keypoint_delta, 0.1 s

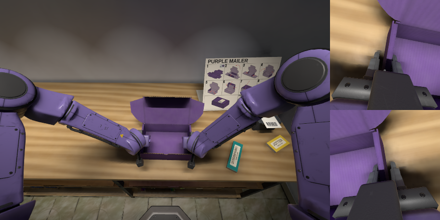R 124 639 330, 1 87 49, 100 1 -3, 28. L -113 637 337, 1 87 49, 100 1 -2, 28. Base. Head 0 50. Camera 663, 0 77 64, 100 0 0

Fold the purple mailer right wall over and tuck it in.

R500477511502512477502511477 L500461522498519457498518457 B500500500
